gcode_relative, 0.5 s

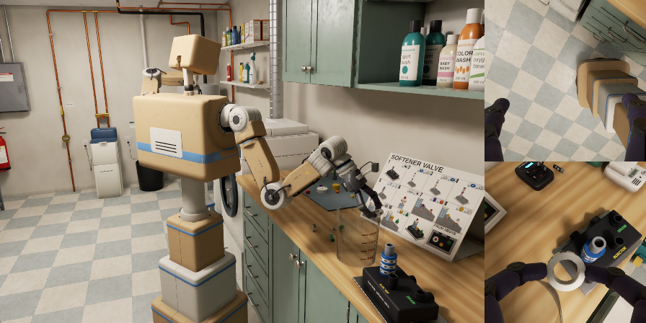R 46 -768 202, 8 -61 -79, -99 -12 0, 37, tips 0 -26 130, 0 27 130. L 363 365 277, 0 0 -100, 0 -100 0, 126, tips 0 75 146, 0 -74 147. Base. Camera -970 -1116 642, 73 63 -26, 65 -76 -2

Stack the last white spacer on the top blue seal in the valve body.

T1 G91 G1 X2.2 Y1.8 Z1.2 A0.0 B0.0 C0.0 S21.5
T2 G91 G1 X2.3 Y2.0 Z-1.4
M100 (base) -10.4 -9.3 -2.6
